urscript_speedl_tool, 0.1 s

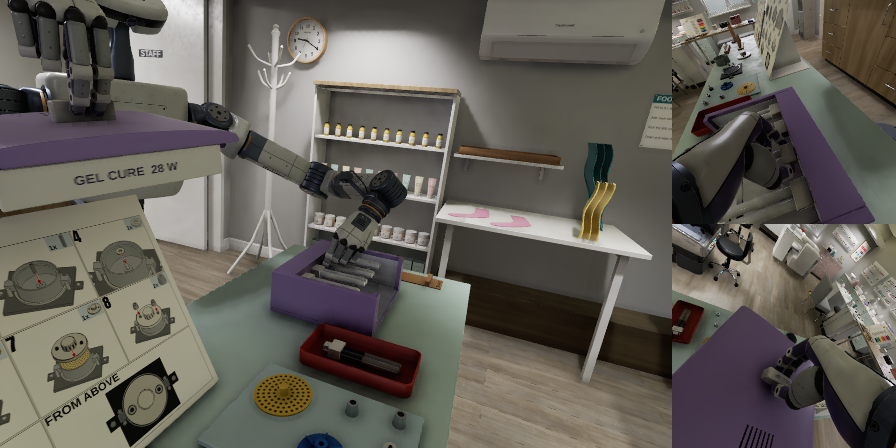R -274 8 431, 0 100 0, 70 0 -71, 12, tips 15 31 124, 24 58 125, 5 59 125, -10 43 56, -22 42 51. L 15 322 820, -39 91 14, 34 1 94, 14, tips 13 -27 124, 15 -67 125, 7 -45 63, -10 -43 56, -22 -42 51. Base. Camera 1199, 3 27 96, 100 -9 0

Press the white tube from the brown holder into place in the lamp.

speedl(in_tool([0.000, 0.000, 0.000, 0.00, 0.00, 0.00]), a=5) # right
rq_move(254) # right
set_thumb([0.000, 0.000, 0.000]) # right
set_index([0.000, 0.000, 0.000]) # right
set_middle([0.000, 0.000, 0.000]) # right
set_ring([0.000, 0.000, 0.000]) # right
set_little([0.000, 0.000, 0.000]) # right
speedl(in_tool([0.001, 0.000, 0.017, 0.00, 0.00, 0.00]), a=5) # left
rq_move(255) # left
set_thumb([0.000, 0.000, 0.000]) # left
set_index([0.000, 0.000, 0.000]) # left
set_middle([0.000, 0.000, 0.000]) # left
set_ring([0.000, 0.000, 0.000]) # left
set_little([0.000, 0.000, 0.000]) # left
set_base([0.000, 0.000, 0.00])
